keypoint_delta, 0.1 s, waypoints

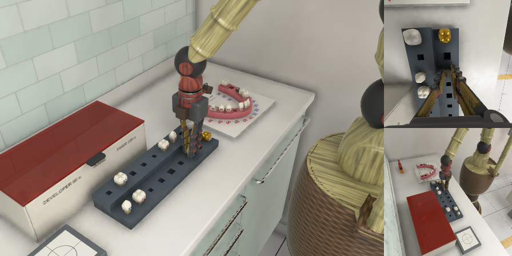R -3 658 825, 0 100 0, 81 0 -58, 17. Camera 710, 0 58 82, 100 0 0

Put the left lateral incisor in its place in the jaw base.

R500490501513500489486500508
